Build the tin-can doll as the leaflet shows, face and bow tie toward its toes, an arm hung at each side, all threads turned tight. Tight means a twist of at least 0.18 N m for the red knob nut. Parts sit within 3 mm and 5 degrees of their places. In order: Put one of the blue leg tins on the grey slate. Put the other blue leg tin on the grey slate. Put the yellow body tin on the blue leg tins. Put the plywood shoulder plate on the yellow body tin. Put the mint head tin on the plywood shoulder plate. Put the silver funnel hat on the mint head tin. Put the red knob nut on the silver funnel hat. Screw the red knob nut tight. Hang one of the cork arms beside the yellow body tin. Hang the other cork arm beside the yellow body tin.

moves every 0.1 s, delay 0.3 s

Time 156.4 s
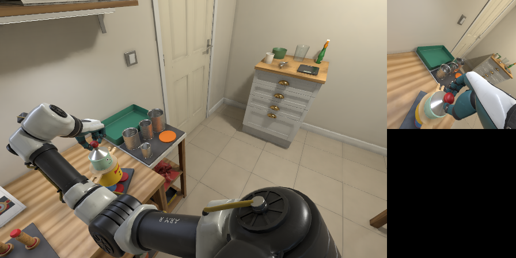C540 R410611363496600505530496595021t516527625i524563626m506563625r490542558l479541552e459597290 E449539

R501499499500507500500
hold
hold
R500500498500498500500t500506498i499495498m500499499
R500500499500496500500t500502500i500498500m500499500
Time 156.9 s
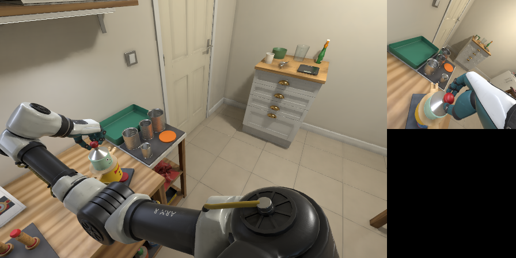C540 R410611363498600507552495585021t516527625i524563626m506563625r490542558l479541552e457592292 E449539

R500500498500492500500t500499500i500501500m500501500
R501499498499487500500t500497500i500503500m500504500
R500499498499475499500t500495500i500505500m500506500
R500497499498464498500t500494500i499509499m500507500r500498503l500498502
R500497499498454498500t500498500i500506499r500497504l501498503
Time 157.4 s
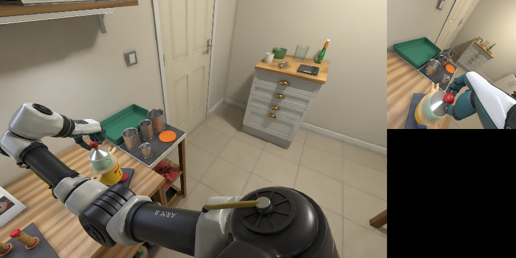C540 R410611363497600506543496590024t515525625i524565626m506564625r490542558l479541552e458594291 E449539

R500496500498448498500t500501500i500503499r500499506l501498503
R500497499499445498500i500499500r500500505l501498503
R499497499500444498500m501500500l500500502
R499497499500444498500r500500502l500500502
R500497499500444499500r500500502
